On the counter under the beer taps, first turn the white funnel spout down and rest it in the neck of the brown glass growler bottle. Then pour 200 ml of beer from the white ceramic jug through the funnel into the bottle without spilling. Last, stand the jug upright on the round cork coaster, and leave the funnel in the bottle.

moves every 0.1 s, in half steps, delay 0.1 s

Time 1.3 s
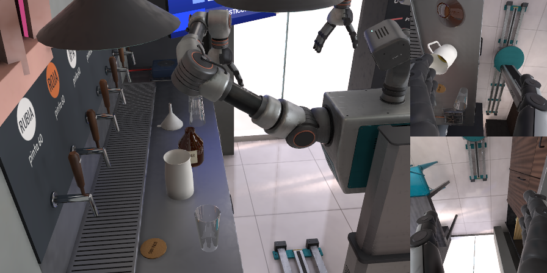C532 R623630615500600500400500495126t500425645i523574647m500574647r477574647e698587578 L510652583500600500600500505126t500576645i523426647m500426647r477426647e489607504

hold
B501500502
B502500507
B504500513
B507500520
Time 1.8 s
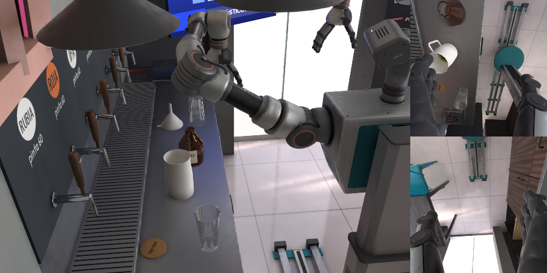C532 R621630616500600500400500493126t500425645i523574647m500574647r477574647e698587579 L509652582500600500600500507126t500576645i523426647m500426647r477426647e489607503

B510500526
B512500533
B514499539
B517498544
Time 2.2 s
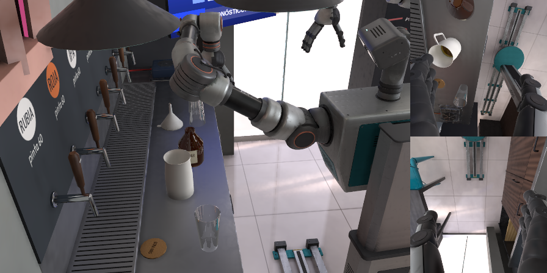C532 R610630619500600500401500484126t500425645i523574647m500574647r477574647e690587588 L501652575500600500599500516126t500576645i523426647m500426647r477426647e488607495

B520498550
B522497555
B524495560
B526493564
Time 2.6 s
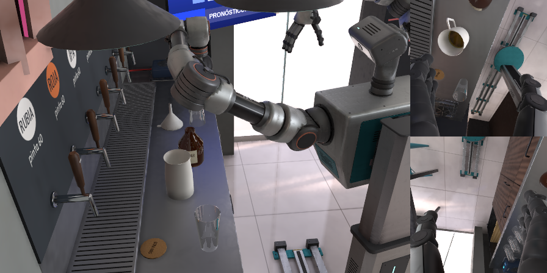C532 R591630622500600500405500469126t500425645i523574647m500574647r477574647e675587604 L490652562500600500595500531126t500576645i523426647m500426647r477426647e490607482

B528492568
B530490571
B531487574
B532484577
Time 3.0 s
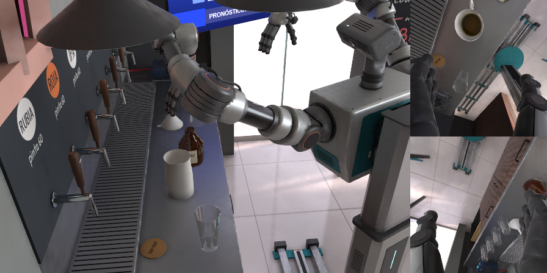C532 R566630624500600500414500449126t500425645i523574647m500574647r477574647e653587624 L481652543500600500586500551126t500576645i523426647m500426647r477426647e498607465

B532482579
B532480581
B531477582
B530475582
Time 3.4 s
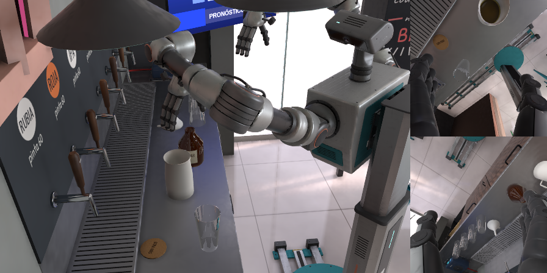C532 R542630622500600500429500429126t500425645i523574647m500574647r477574647e626587643 L479652522500600500571500571126t500576645i523426647m500426647r477426647e514607450

B528473582
B526472581
B524472580
B520471578
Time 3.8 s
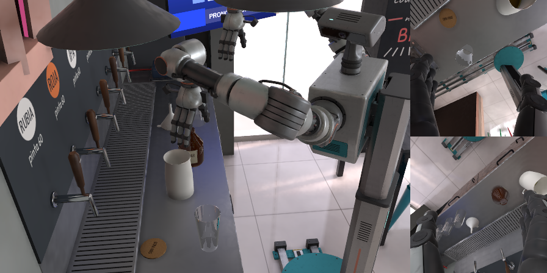C532 R523630614500600500450500414126t500425645i523574647m500574647r477574647e598587656 L488652502500600500550500586126t500576645i523426647m500426647r477426647e539607441

B517471576
B515472573
B513473570
B510474567
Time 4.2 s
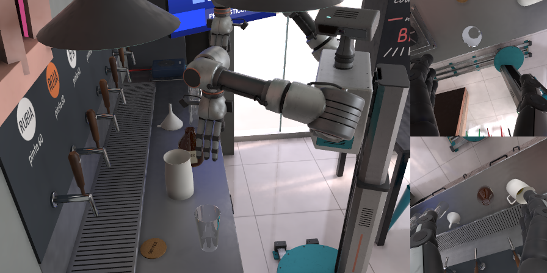C532 R512630602500600500471500404126t500425645i523574647m500574647r477574647e575587660 L504652485500600500529500596126t500576645i523426647m500426647r477426647e568607438

B508476563
B507478558
B504480553
B503483548
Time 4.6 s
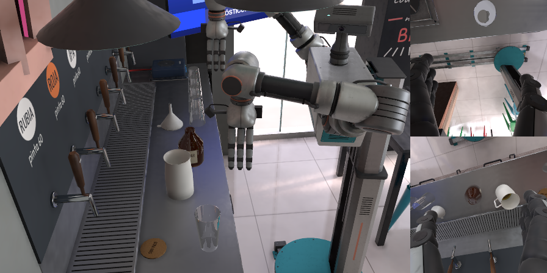C532 R507630590500600500490500400126t500425645i523574647m500574647r477574647e557587660 L522652474500600500510500600126t500576645i523426647m500426647r477426647e594607440

B502485542
B501487536
B501490530
B500492524
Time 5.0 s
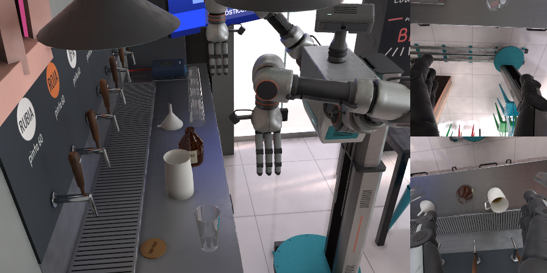C532 R507630581500600500503500400126t500425645i523574647m500574647r477574647e547587656 L536652468500600500497500600126t500576645i523426647m500426647r477426647e613607444

B500494518
B500496511
hold
hold
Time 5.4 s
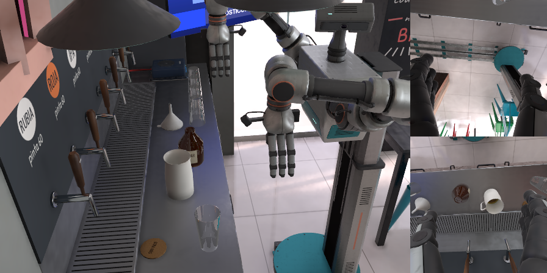C532 R508630578500600500507500400126t500425645i523574647m500574647r477574647e543587654 L542652466500600500492500600126t500576645i523426647m500426647r477426647e622607446

hold
hold
hold
hold
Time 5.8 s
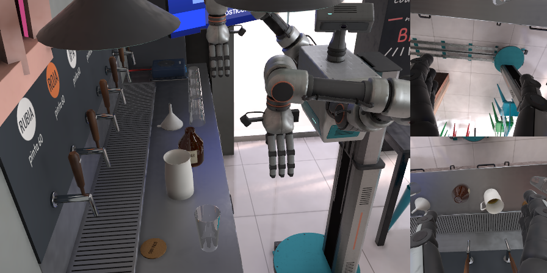C532 R508630578500600500507500400126t500425645i523574647m500574647r477574647e543587654 L542652466500600500493500600126t500576645i523426647m500426647r477426647e622607446

hold
R500502500 L500502500
Re496490504 Le500494494
Re494482506 Le500488492
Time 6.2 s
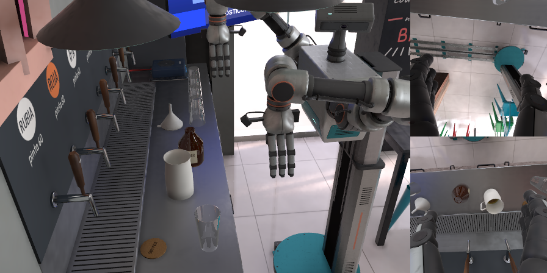C532 R508630578500600500507500400126t500425645i523574647m500574647r477574647e543588654 L542652466500600500493500600126t500576645i523426647m500426647r477426647e622607446

Re493478507 Le500486492
Re493476507 Le500486492
Re491472508 Le499482490
Re490472510 Le499480490
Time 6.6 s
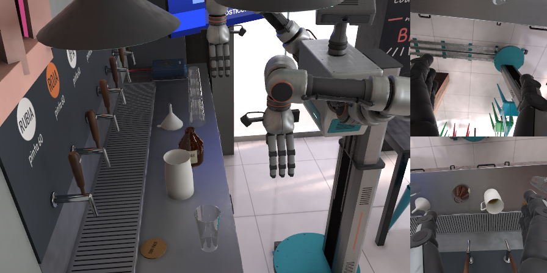C532 R508630578500600500507500400126t500425645i523574647m500574647r477574647e542583656 L542652466500600500493500600126t500576645i523426647m500426647r477426647e622604445

Re490470507 Le499480490
Re490470507 Le499480490
Re490470507 Le499480490
Re491472505 Le499482490
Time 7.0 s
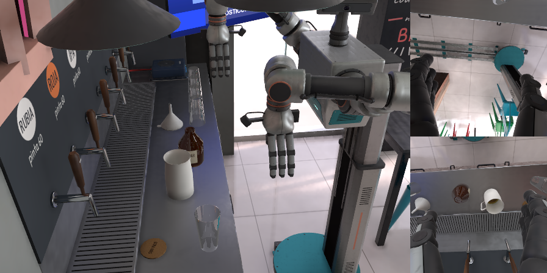C532 R508630578500600500507500400126t500425645i523574647m500574647r477574647e539576657 L542652466500600500493500600126t500576645i523426647m500426647r477426647e621599442

Re493476504 Le499482493
Re493478504 Le499484493
R500498500e494482503 L500498500e500488494
R500498500e496486501 Le499490496
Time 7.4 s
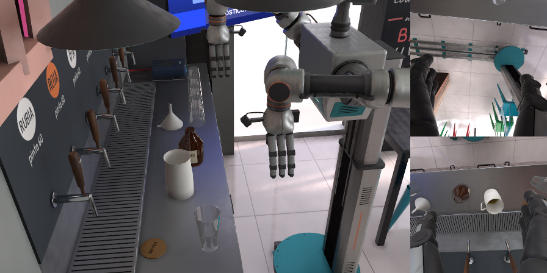C532 R508630578500600500507500400126t500425645i523574647m500574647r477574647e538570658 L542652466500600500493500600126t500576645i523426647m500426647r477426647e621595440

L500498500
hold
hold
hold
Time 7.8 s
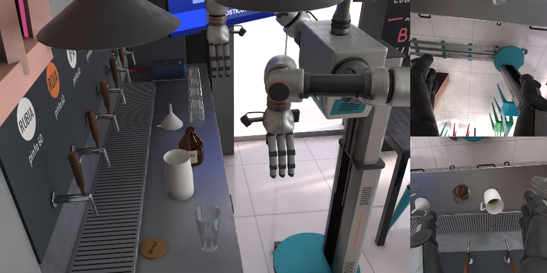C532 R508630578500600500507500400126t500425645i523574647m500574647r477574647e537569658 L542652466500600500493500600126t500576645i523426647m500426647r477426647e621594440

hold
Ri500506498r500506498
Ri500516492r500516492
Ri500517491r500517491
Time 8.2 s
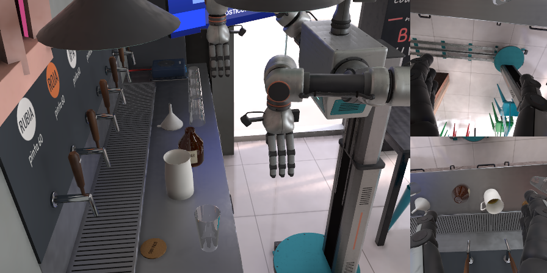C532 R508630578500600500507500400126t500425645i523576646m500574647r477576646e537569658 L542652466500600500493500600126t500576645i523426647m500426647r477426647e621594440

Ri500523485r500523485 L500500500
Ri500517488r500517488
hold
hold
